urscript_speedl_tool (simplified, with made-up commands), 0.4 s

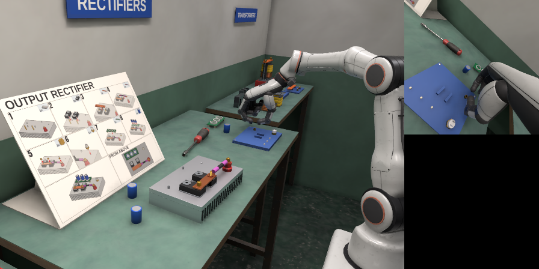R 241 441 1300, 0 100 0, -96 0 27, 4, tips 24 49 155, 25 85 157, 9 62 105, -14 57 94, -30 55 85. Base. Camera 476, 2 36 93, 100 -6 0

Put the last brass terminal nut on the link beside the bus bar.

speedl(in_tool([0.012, -0.002, 0.014, 0.00, 0.00, -0.17]), a=5)
rq_move(248)
set_thumb([0.000, 0.000, 0.000])
set_index([0.000, 0.000, 0.000])
set_middle([0.000, 0.000, 0.000])
set_ring([0.000, 0.000, 0.000])
set_little([0.000, 0.000, 0.000])
set_base([0.000, 0.000, 0.000])
